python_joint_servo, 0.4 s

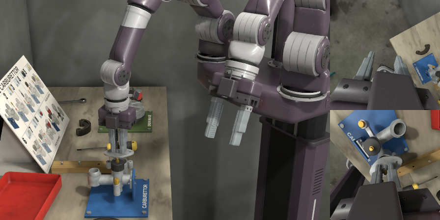R joints -13 38 29 83 -1 31 -26, 471 -92 955, -1 -1 -100, 64 -77 0, 16. L joints 20 -7 36 104 1 22 0, 442 324 1153, 39 14 -91, 33 -94 0, 49. Torso joints 815. Base. Camera 1028 1010 1583, -50 -77 -39, -84 54 0
right.servo_j([-0.232, 0.655, 0.509, 1.449, -0.009, 0.537, -0.451])
right.gripper.move(0.016)
left.servo_j([0.341, -0.118, 0.630, 1.812, 0.010, 0.386, -0.007])
left.gripper.move(0.049)
torso.move(0.815)
base.move(0.000, 0.000, 0.000)

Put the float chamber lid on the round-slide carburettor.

right.servo_j([-0.226, 0.692, 0.529, 1.436, -0.001, 0.486, -0.456])
right.gripper.move(0.000)
